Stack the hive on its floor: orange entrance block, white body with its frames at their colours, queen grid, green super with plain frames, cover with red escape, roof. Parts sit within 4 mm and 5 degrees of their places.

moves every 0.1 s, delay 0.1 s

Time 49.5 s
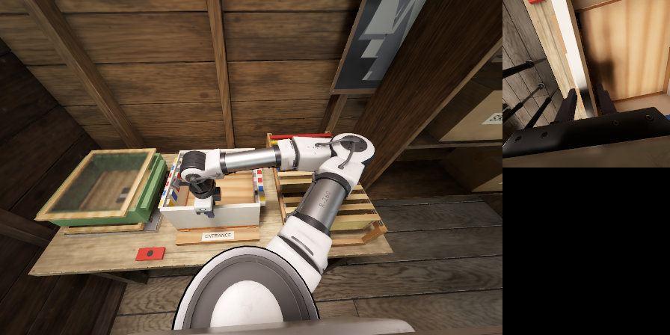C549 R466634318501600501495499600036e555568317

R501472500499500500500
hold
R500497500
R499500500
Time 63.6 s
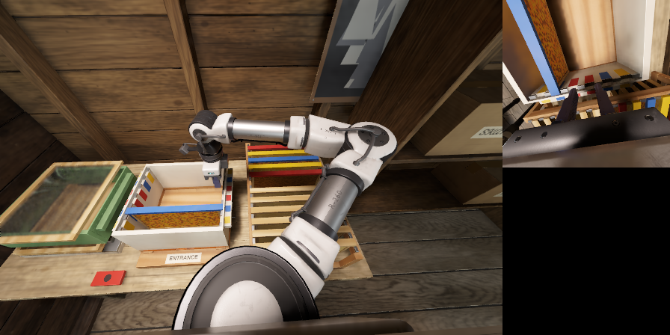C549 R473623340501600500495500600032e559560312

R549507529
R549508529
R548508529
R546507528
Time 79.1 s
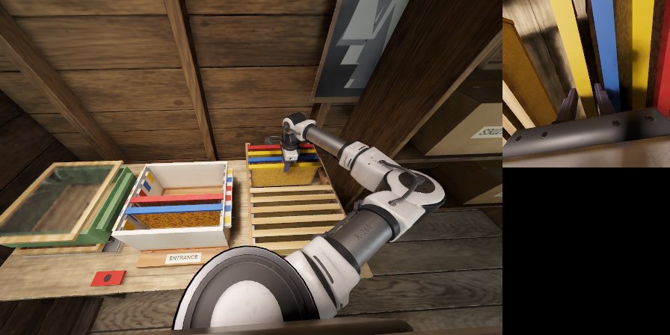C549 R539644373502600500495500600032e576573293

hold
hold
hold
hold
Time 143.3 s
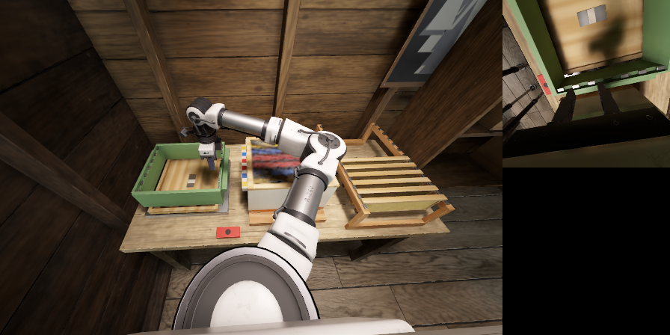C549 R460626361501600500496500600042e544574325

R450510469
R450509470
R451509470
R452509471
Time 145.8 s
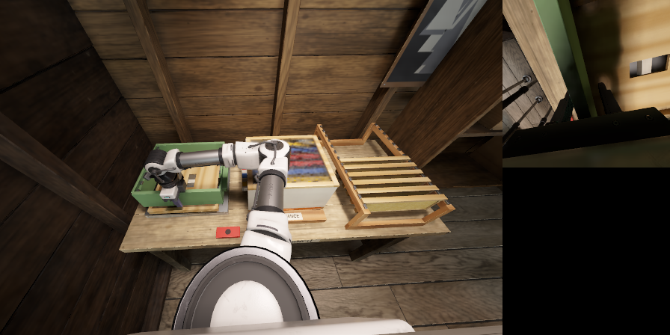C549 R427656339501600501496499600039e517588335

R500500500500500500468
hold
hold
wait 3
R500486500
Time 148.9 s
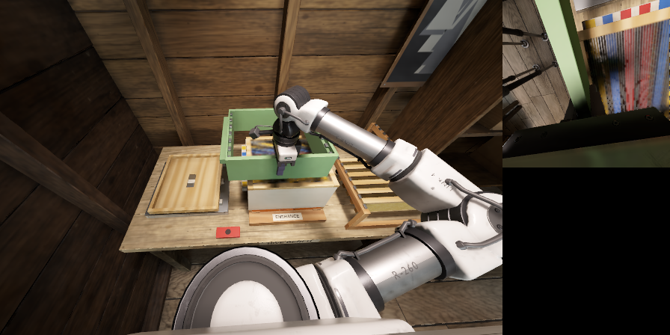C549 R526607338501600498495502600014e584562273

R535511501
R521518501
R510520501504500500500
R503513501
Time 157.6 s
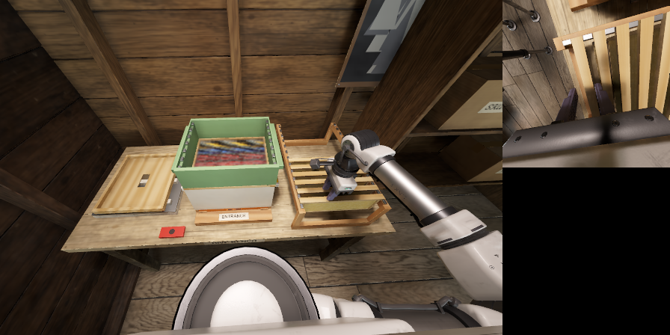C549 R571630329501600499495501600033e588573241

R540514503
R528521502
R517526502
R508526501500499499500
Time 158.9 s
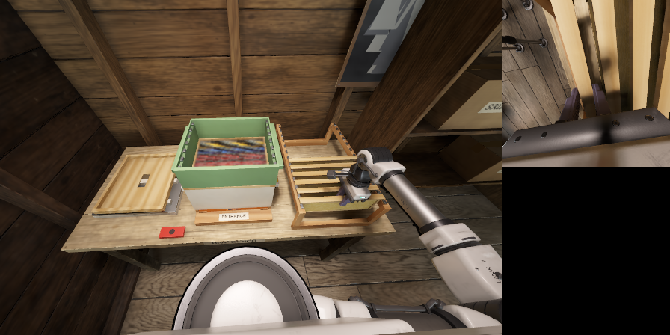C549 R587645330501600499494501600022e588580240

hold
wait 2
R500486500
R500471500
R500455500
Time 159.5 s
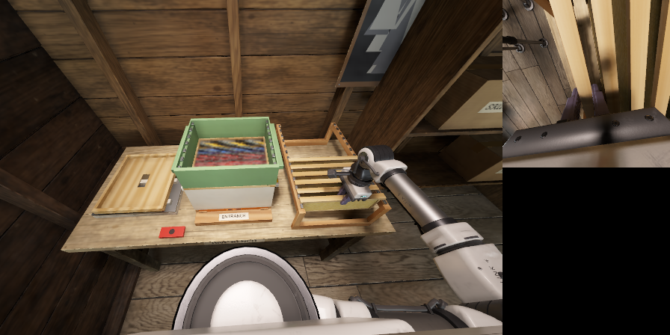C549 R587641330501600499494501600021e588579240

R500447500e500477500
R500443500
R500443500
R499444500
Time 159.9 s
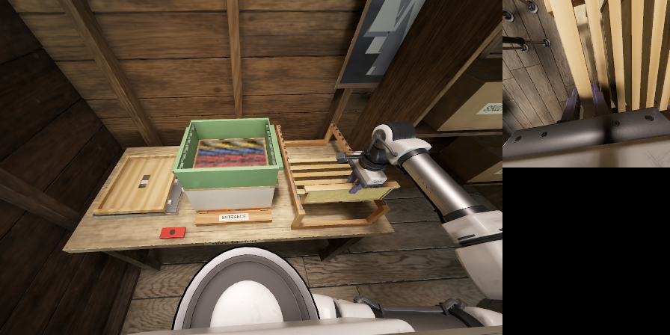C549 R587621331501600499494501600021e588571240

R497443500
R493444501e491458504
R488445502e488455505
R480447503
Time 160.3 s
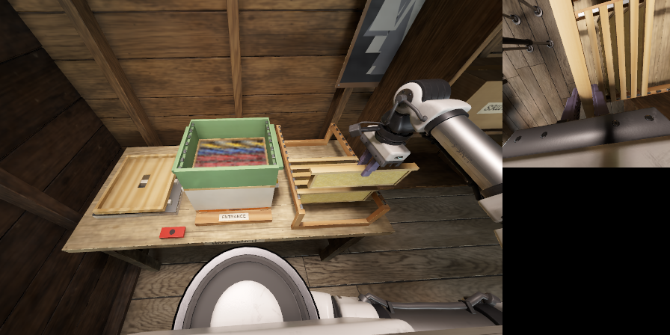C549 R585596331501600499495501600021e586556242

R472451505
R463460506
R455469507
R449479507e495488517
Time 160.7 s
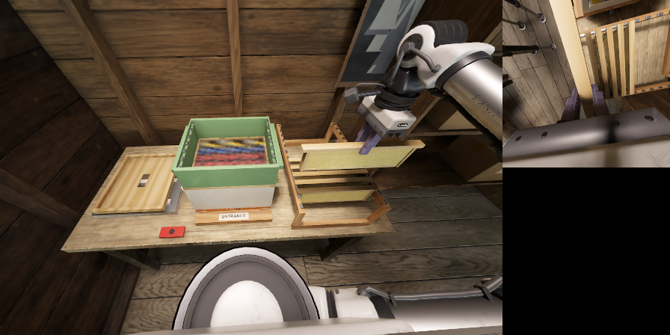C549 R572577333501600499495501600021e582542246

R446486507e496492520
R445494508e497497524
R445500508e496497526
R444504508e496500529
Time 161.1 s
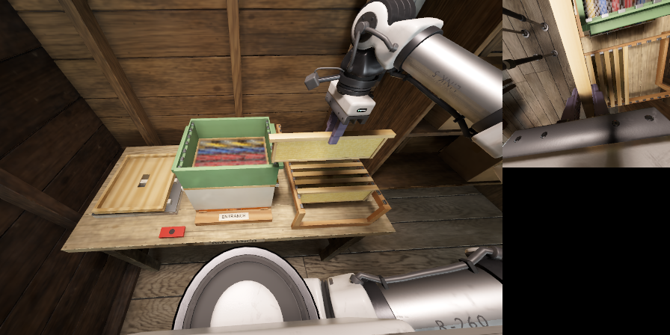C549 R550572337502600500495501600021e580538254

R444505509e496505534
R444506509500501501500e493503536
R444507509
R444506508
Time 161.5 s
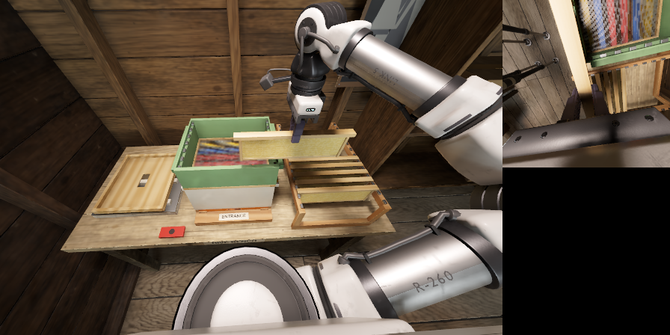C549 R526575341501600499496501600021e578539267

R444506508
R445506508e482502543
R445506508e479505545
R445506508e475502543
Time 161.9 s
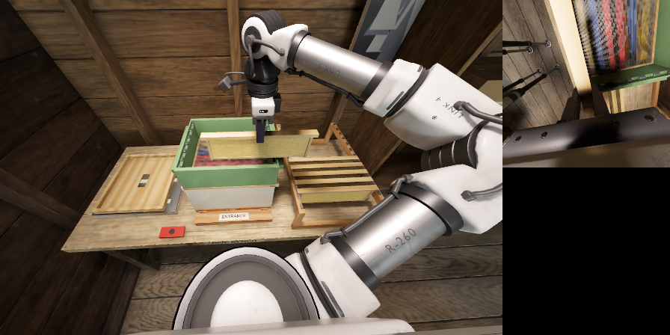C549 R503578344501600499496501600021e571536283

R447505508e473506543
R455504507e476508537
R467504505
R483502503
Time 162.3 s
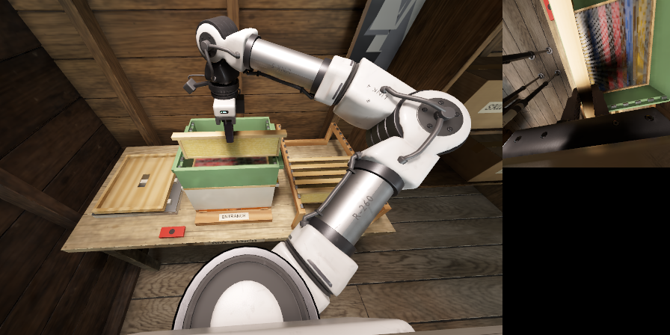C549 R483580347501600500496500600021e560538301

hold
R500499500
hold
R500502500
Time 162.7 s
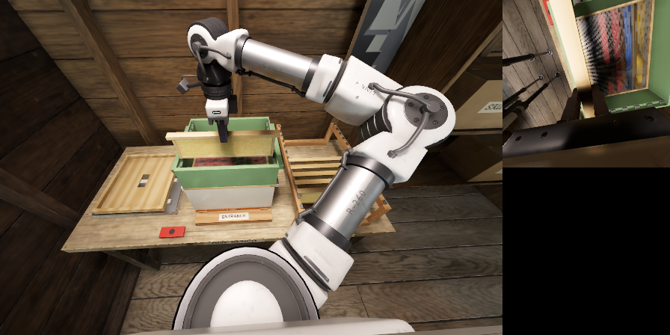C549 R480580348501600500496500600021e557538304

R500512500
R500525499
R500538499
R500545500
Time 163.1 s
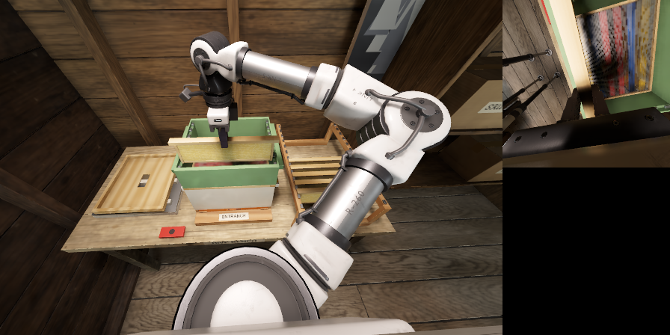C549 R480587348501600500496500600021e558540304

R500541500
R500530499
R500515499
hold
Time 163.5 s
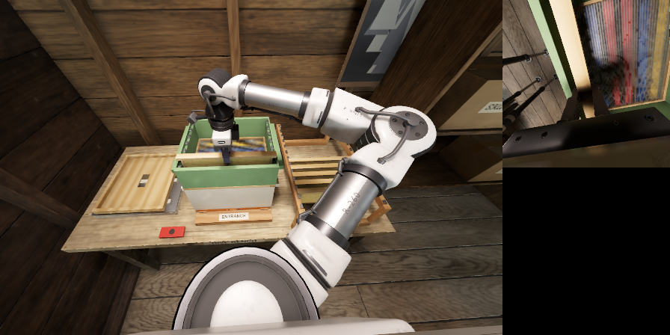C549 R480603347501600500496500600021e560547306

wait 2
R500500501501500500500
R500501501
R500506500
R500511500500499500500
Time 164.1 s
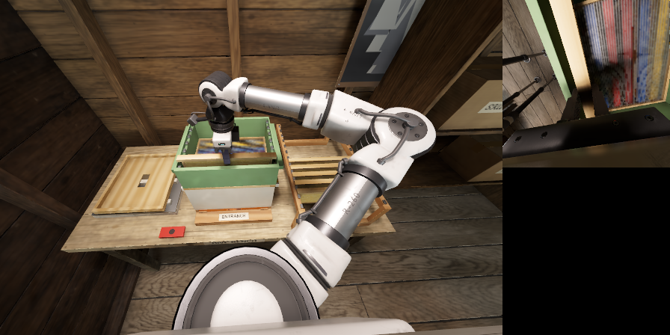C549 R480603348501600501496499600021e560548306

R500514500
R500512500
R500507500
hold
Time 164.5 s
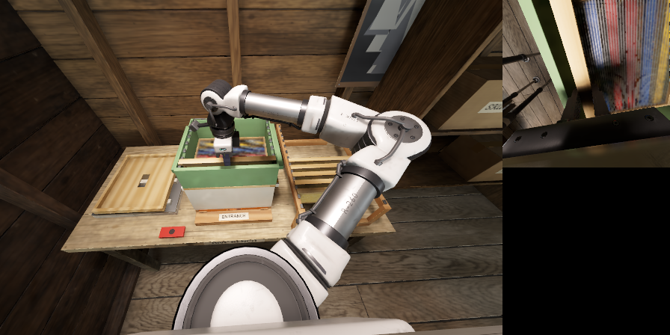C549 R480608347501600501495499600021e561550306

hold
R500502500500500500511
hold
hold
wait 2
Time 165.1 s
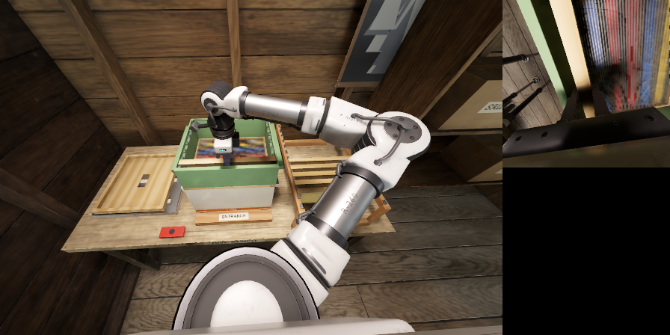C549 R480608348501600501495499600028e561550307

hold
R500493500
R500480500
R503468500
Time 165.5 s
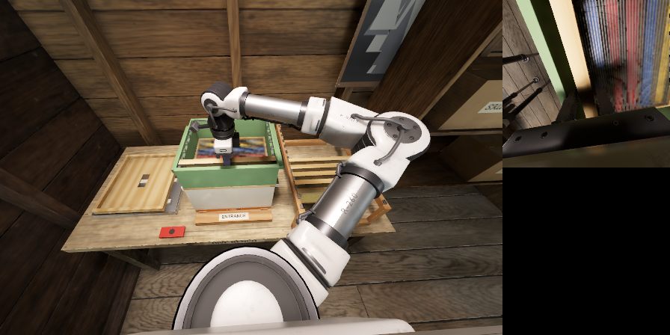C549 R480608347501600501495499600032e561550306

R508460499
R518465498
R530476497
R541490497
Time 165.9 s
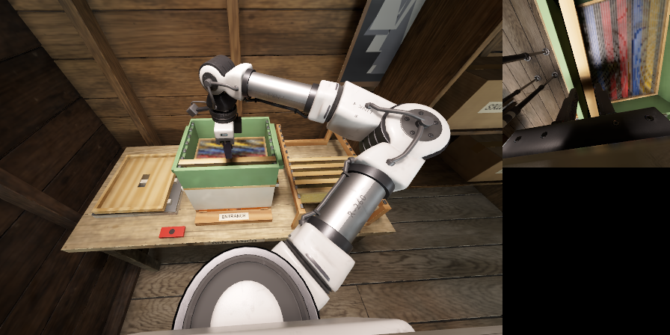C549 R484594347501600501495499600032e562544302

R550501496
R554507495
R556508495
R556508496
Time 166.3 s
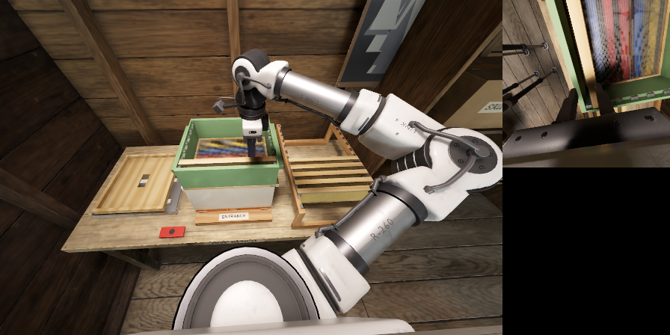C549 R503592345501600501495499600032e573548289

R556508496
R555508495e516510464
R555509495499500499500e511496461
R554513496e509496463
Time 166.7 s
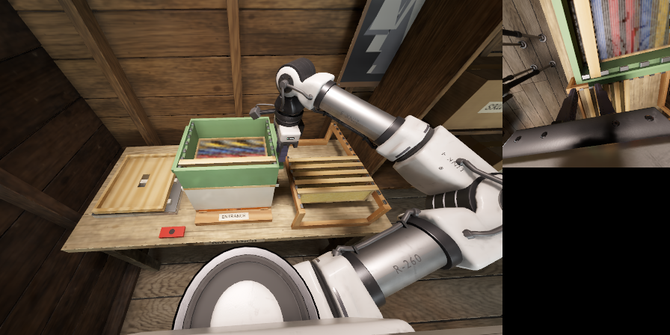C549 R526596343501600501495499600032e582554273

R552518496
R547527496
R542535497
R533543497
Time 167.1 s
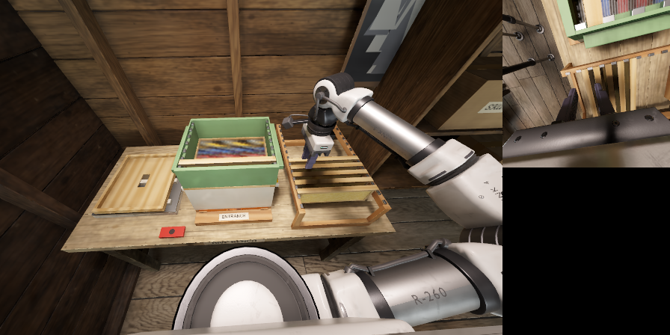C549 R548603341501600500495500600032e585557260

R523549498
R514547499
R507538500
R502524500
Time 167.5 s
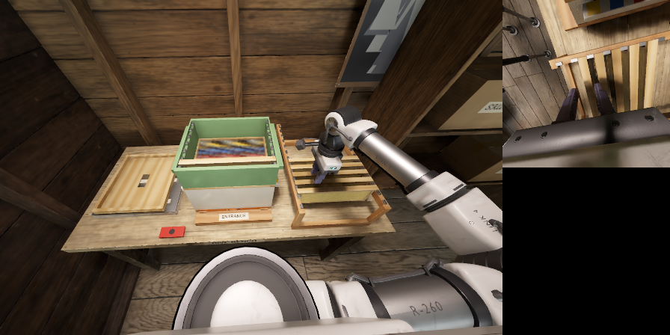C549 R558622340501600499494501600032e588567255

R500510500
hold
hold
R511502500
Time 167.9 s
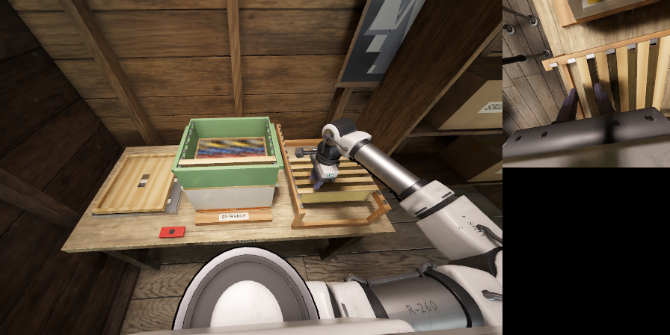C549 R559628340501600499494501600032e588570255

R524504501
R538506502
R545507503
R546510502
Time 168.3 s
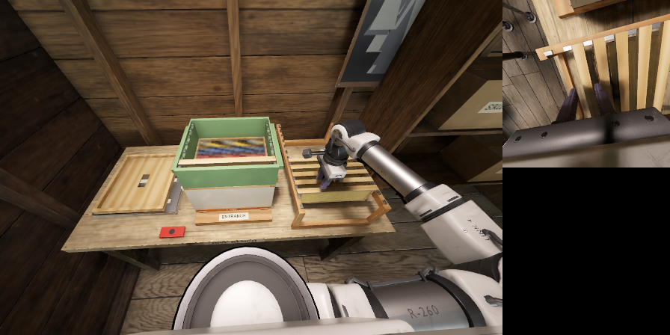C549 R568630340501600500494501600032e588571253

R541513502
R529520502
R518526501
R508527501
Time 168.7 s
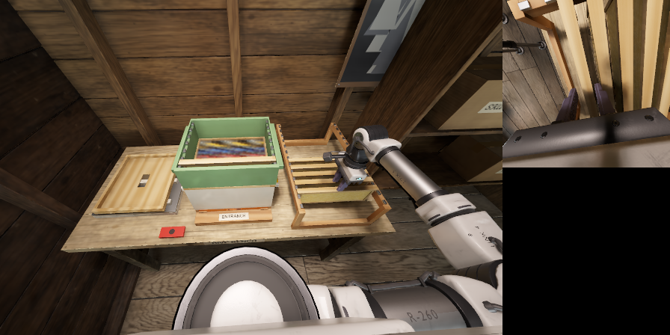C549 R585635341501600499494501600032e589574251

R503523500
R500513500
hold
R500500500
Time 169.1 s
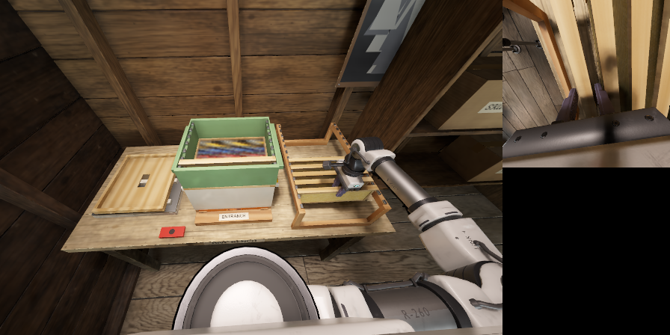C549 R587644341501600499494501600032e589578251

R500500500500500500468
hold
hold
hold
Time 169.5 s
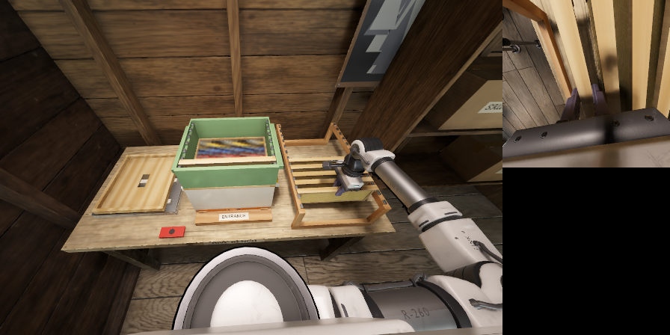C549 R587644341502600499494501600022e589578251

hold
hold
R500486500
R500471500
R500456500
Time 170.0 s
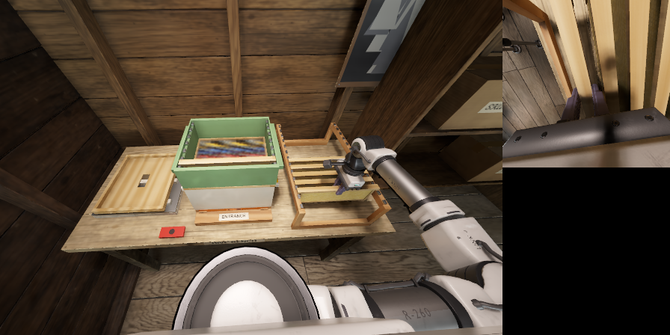C549 R587641341502600499494501600021e588577251

R500447500
R500443500e498475501
R500442500
R498443500
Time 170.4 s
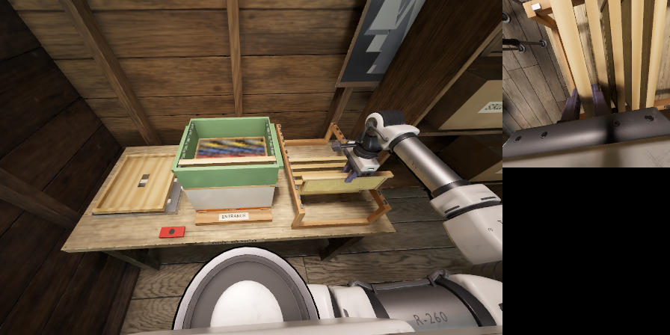C549 R587619341502600500495501600021e588567251

R497443500
R493444501
R488445502
R480448503
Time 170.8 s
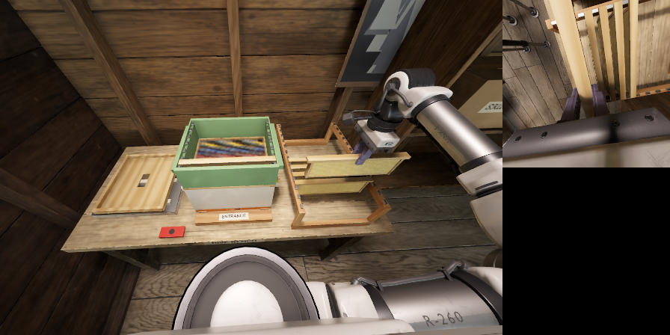C549 R584595342502600500495501600021e586556252

R472452504
R463460505
R456468506
R450478508
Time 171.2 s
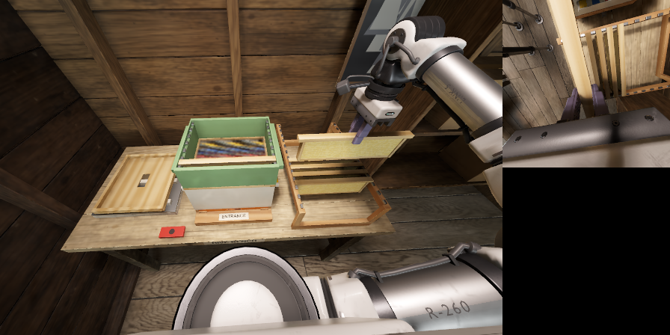C549 R572577344502600500495500600021e582545257

R447486508
R445494508
R444500508
R444504508
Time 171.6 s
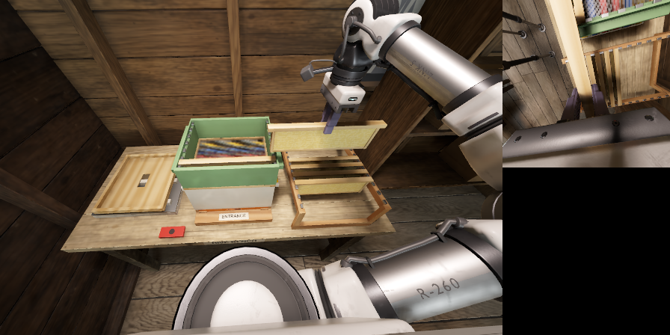C549 R549572347502600500495500600021e579539264

R444505508500501501500
R444506509
R444506508e487498532
R444506508e486504537
